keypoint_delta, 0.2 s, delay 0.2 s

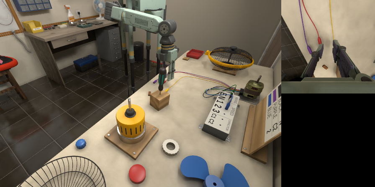R 145 402 681, 9 99 -10, 67 -14 -73, 28. Base. Camera 463, -1 61 79, 100 1 0

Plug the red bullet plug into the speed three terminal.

R513521524459494504467508511 B500500500
